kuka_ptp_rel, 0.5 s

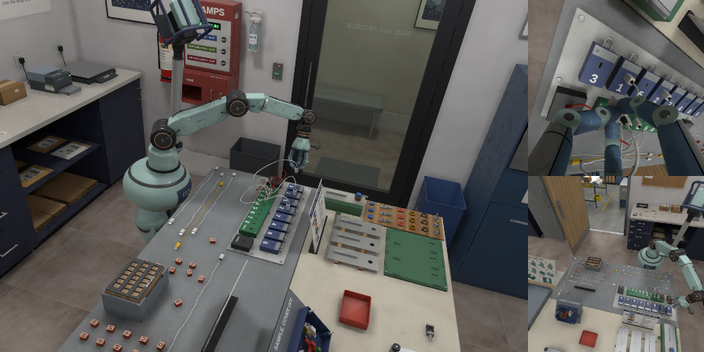R joints -25 54 48 -21 83 120, 611 190 1034, 0 -35 -94, -2 -94 35, 4, tips 0 -4 142, 13 3 145, -13 2 145. Torso joints 315. Base. Camera 877 -1500 2023, -21 82 -53, 95 29 8

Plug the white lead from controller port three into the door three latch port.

PTP_REL {A1 -1.77, A2 13.01, A3 -13.51, A4 -5.56, A5 5.17, A6 -0.15}
GRIP(16.1)
